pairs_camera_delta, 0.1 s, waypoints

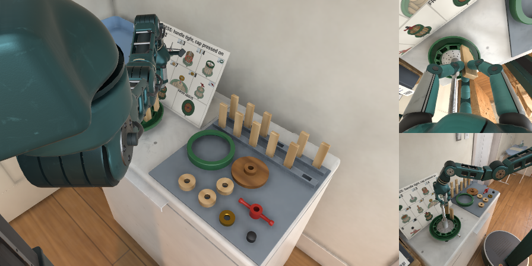R -156 -165 1038, -10 77 63, -20 60 -77, 9, tips 0 -12 151, 12 7 152, -12 7 152. Base. Camera 789, 1 -71 -71

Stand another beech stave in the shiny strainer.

position x=-18 y=+3 z=+6 rotation rx=+0.8 ry=-1.1 rz=-0.5 grip=-9 thumb thumb_x=+0 thumb_y=+5 thumb_z=-2 index index_x=-10 index_y=-8 index_z=-6 middle middle_x=+10 middle_y=-7 middle_z=-6 | base forward=+0 left=+0 turn_left=+0.0
